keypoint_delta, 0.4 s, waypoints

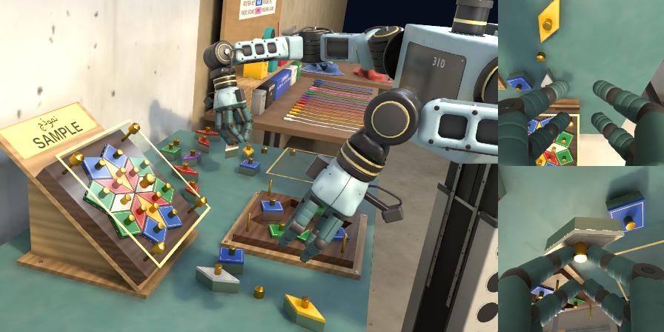R 12 408 1261, 31 91 -28, 67 0 74, 10, tips 18 -13 131, 19 13 130, -19 9 129, -19 -8 129. L 109 347 633, -41 91 11, -26 0 -97, 21, tips 19 19 131, 19 -19 131, -19 -19 131, -19 19 131. Base. Camera 522, 4 36 93, 99 -10 0

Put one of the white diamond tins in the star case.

R602476353517500512501500500t500503499i500497498m500500500r500500500 L500500499499500497501500505t500500500i500500500m500500500r500500500 B500500500
